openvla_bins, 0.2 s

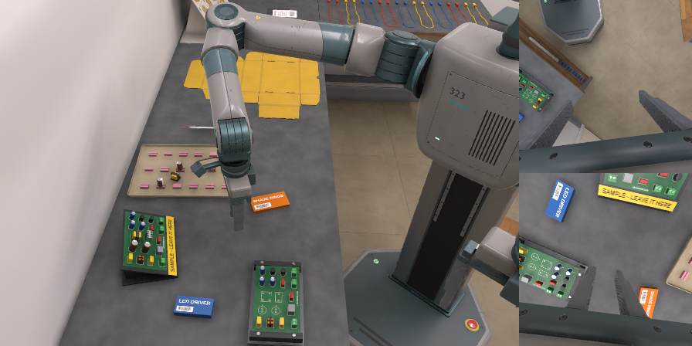R -56 114 1133, -1 74 68, -23 -66 72, 37. L 345 231 678, 0 73 68, 73 47 -50, 128. Base. Camera 992, 1 -73 -68

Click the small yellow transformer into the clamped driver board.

103 107 153 128 108 108 73 128 128 128 128 128 128 255 128 128 128
